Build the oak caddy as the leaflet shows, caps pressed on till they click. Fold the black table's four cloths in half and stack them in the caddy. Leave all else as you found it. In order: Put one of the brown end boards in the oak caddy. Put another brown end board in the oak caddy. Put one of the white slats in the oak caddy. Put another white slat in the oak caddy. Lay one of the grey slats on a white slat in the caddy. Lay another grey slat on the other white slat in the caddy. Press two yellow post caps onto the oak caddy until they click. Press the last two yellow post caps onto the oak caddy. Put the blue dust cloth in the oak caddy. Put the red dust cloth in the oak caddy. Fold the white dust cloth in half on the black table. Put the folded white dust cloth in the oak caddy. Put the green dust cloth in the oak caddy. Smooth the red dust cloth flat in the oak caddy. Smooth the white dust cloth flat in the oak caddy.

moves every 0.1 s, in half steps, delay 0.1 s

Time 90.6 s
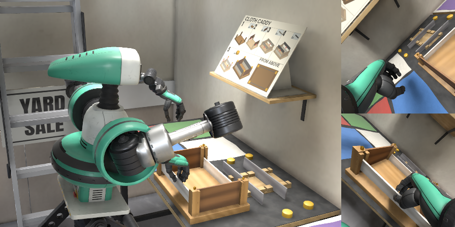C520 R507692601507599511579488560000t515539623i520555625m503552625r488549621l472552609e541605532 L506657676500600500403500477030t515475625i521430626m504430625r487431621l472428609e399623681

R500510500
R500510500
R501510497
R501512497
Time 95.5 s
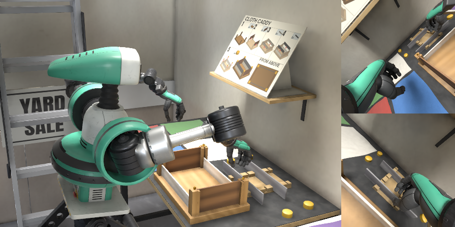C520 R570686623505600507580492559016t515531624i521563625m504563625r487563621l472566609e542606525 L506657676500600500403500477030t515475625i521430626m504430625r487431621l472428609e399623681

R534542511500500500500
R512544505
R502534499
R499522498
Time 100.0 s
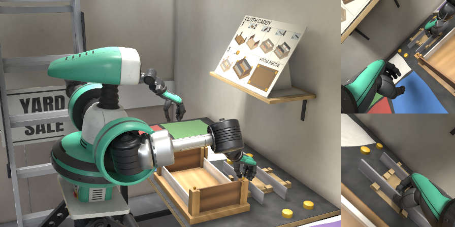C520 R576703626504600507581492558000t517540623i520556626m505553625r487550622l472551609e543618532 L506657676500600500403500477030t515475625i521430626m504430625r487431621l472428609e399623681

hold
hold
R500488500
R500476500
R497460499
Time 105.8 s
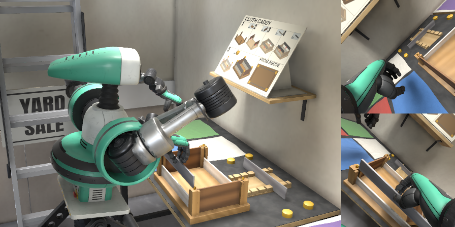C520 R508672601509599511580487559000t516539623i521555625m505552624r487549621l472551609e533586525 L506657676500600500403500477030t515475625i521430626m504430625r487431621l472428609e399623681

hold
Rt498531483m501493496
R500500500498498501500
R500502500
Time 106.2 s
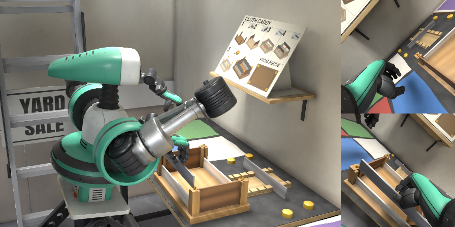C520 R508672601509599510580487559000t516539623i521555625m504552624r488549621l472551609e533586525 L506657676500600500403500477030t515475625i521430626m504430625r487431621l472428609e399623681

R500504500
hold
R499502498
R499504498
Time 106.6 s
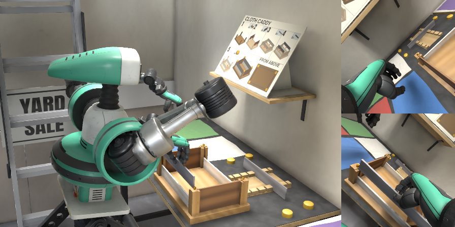C520 R508673601508599510579487559000t516539623i521555625m504552624r488549621l472551609e533586525 L506657676500600500403500477030t515475625i521430626m504430625r487431621l472428609e399623681

R500506500
R500506500
R500508500
R500510500
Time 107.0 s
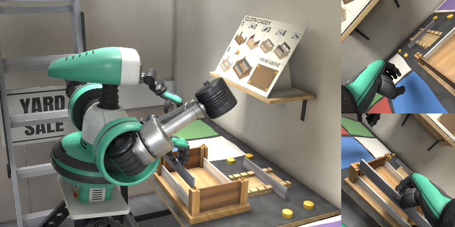C520 R508674601508599510580488559000t516539623i521555625m504552624r488549621l472551609e533586526 L506657676500600500403500477030t515475625i521430626m504430625r487431621l472428609e399623681

R500510500
R499510498
R499510498t497531484m501493497r501494496
R500510500
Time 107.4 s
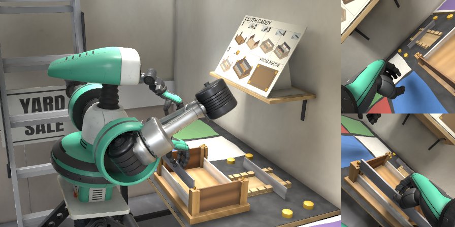C520 R508677601508599510580488559000t516539623i521555625m504552624r488549621l472551609e534588527 L506657676500600500403500477030t515475625i521430626m504430625r487431621l472428609e399623681

R500510500
R500510500
R500510500
R499510498
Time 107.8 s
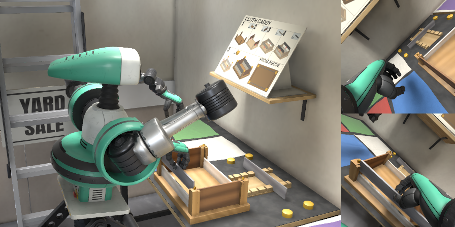C520 R508679601508599510579488559000t516539623i521555625m505552625r488549621l472551609e534589529 L506657676500600500403500477030t515475625i521430626m504430625r487431621l472428609e399623681

R499510498
R499512498
R500512500
R500510500i498476487r501495497
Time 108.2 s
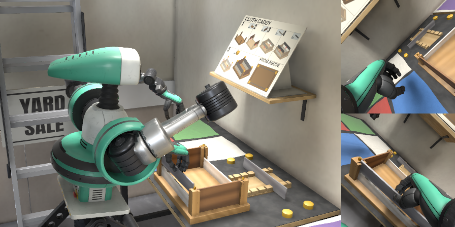C520 R507682601508599510579488559000t516539623i521555625m505552625r488549621l472551609e535590530 L506657676500600500403500477030t515475625i521430626m504430625r487431621l472428609e399623681

R500510500
R499510498
R499510498e505514504
R500510500e508518502
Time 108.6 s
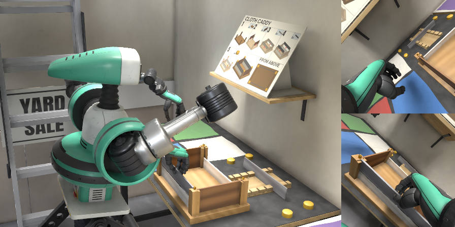C520 R507684601508599510580488559000t516539623i521555625m505552625r488549620l472551609e535592532 L506657676500600500403500477030t515475625i521430626m504430625r487431621l472428609e399623681

R500512500r500496498e507522505
R500510500e508520502
R500498500e499496498
hold
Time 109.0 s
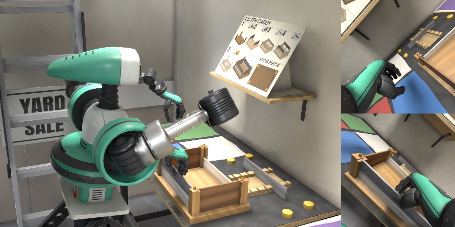C520 R507685601508599510580487559000t516539623i521555625m505552625r488549620l472551609e537595532 L506657676501600500403501477030t515475625i521430626m504430625r487431621l472428609e399623681

R500500500
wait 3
Rt497521491i499484493m500495498r501497498
Rt499505499i500496499m500499500r500499500
Rt500499500i499501500m500501500r500501500l500501500
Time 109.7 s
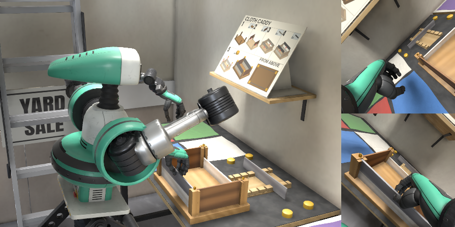C520 R507685601508599510580488559000t517539623i523555625m505552625r488549620l472551609e536594532 L506657676500600500403500477030t515475625i521430626m504430625r487431621l472428609e399623681

Rt499499500i499501500m500502500r500502500l500502500
Rt499499499i499502499m500502499r500502500l500503500
Rt499498500i500502500m500503500r500503500l500503500
Rt499493500i500506500m500508500r500509500l500507500
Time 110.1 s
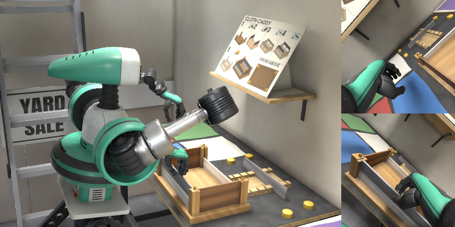C520 R507685601508599510580488559005t516536623i521558625m505555625r488551621l472554609e536594532 L506657676500600500403500477030t515475625i521430626m504430625r487431621l472428609e399623681

Ri500506500l500510500
Rt499496500i500504499m500506500r500510501
Rt500499501i500501500l500506500
Rl500503500
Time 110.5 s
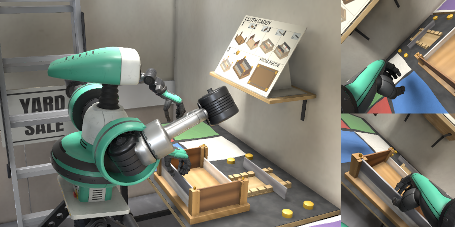C520 R507685601508599510580488559017t515530624i521563625m505562625r488561621l472564609e536594532 L506657676500600500403500477030t515475625i521430626m504430625r487431621l472428609e399623681

hold
R500496500
R500484500
R503470501
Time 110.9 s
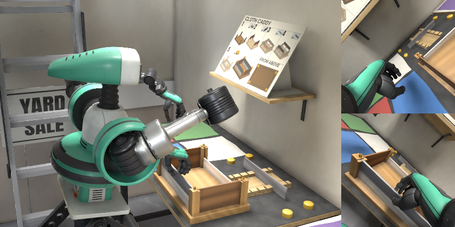C520 R507684601508599510579488559018t516530625i521563626m505563625r488564622l472566609e536594532 L506657676500600500403500477030t515475625i521430626m504430625r487431621l472428609e399623681

R511458503
R525454509
R551470517
R569490525498500501500
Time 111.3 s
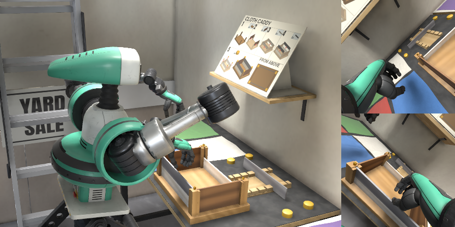C520 R511676602508599510579487559018t516530625i521563626m505563625r488564622l472566609e536590526 L506657676501600500403500477030t515475625i521430626m504430625r487431621l472428609e399623681

R577502528
R577504528499500503500
R577504528
R576504526500502500500
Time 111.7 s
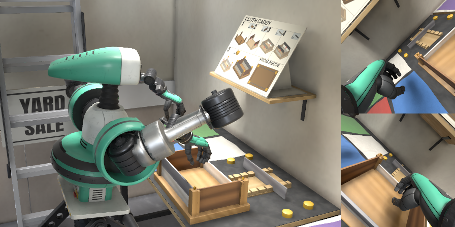C520 R528676609506599509580490560018t516530625i521563626m505563625r488564622l472566609e538592520 L506657676500600500403500477030t515475625i521430626m504430625r487431621l472428609e399623681

R575504527500502500500e504508503
R576504529
R576504529500500500500
R575504527499500503500
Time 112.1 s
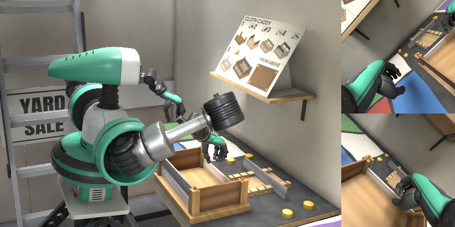C520 R545677615506599508580490559018t516530625i521563626m505563625r488564622l472566609e539594520 L506657676500600500403500477030t515475625i521430626m504430625r487431621l472428609e399623681

R576506526
R576506526
R575508527
R573510528500502500500
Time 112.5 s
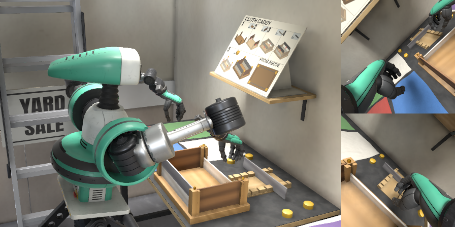C520 R562678621505600508580492559018t516530625i521563626m505563625r488564622l472566609e540599523 L506657676500600500403500477030t515475625i521430626m504430625r487431621l472428609e399623681

R573512528
R575514527
R575516527
R573514528
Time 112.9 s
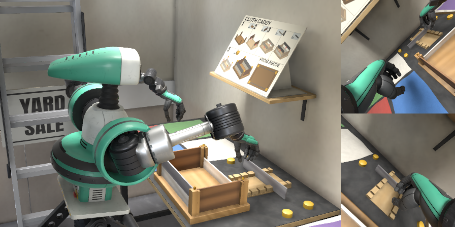C520 R578682628504600507581492559018t516530625i521563626m505563625r488564622l472566609e541605529 L506657676500600500403500477030t515475625i521430626m504430625r487431621l472428609e399623681

R573514528e501554534
R573518528
R569526525
R559534524
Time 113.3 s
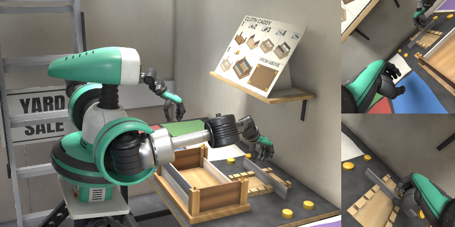C520 R594685634504600507581492559018t516530625i521563626m505563625r488564622l472566609e541616538 L506657676500600500403500477030t515475625i521430626m504430625r487431621l472428609e399623681

R536544514
R516546507
R505534502
R500520500
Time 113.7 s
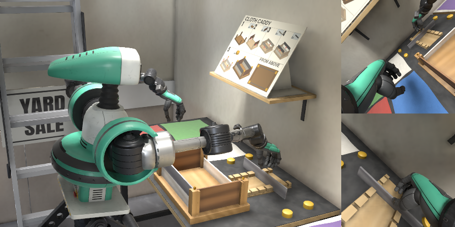C520 R601695637504600508581492558018t516530625i521563626m505563625r488564622l472566609e538627547 L506657676500600500403500477030t515475625i521430626m504430625r487431621l472428609e399623681

R500508500
hold
R498500501
R498500501500498500500
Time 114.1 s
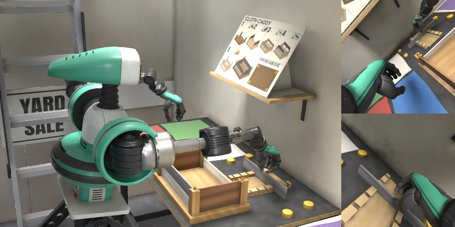C520 R601696637505600508581492558018t516530625i521563626m505563625r488564622l472566609e537629547 L506657676500600500403500477030t515475625i521430626m504430625r487431621l472428609e399623681

hold
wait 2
R500502500
R502506499
R500510500
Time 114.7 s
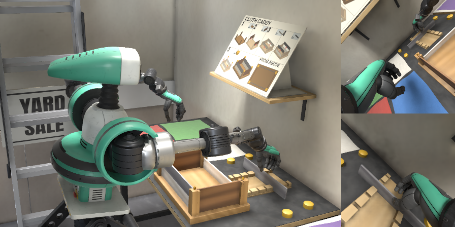C520 R601697637505600508580492559018t516530625i521563626m505563625r488564622l472566609e537629547 L506657676500600500403500477030t515475625i521430626m504430625r487431621l472428609e399623681

R500510500
R499510498
R499510498498502501500
R500512500
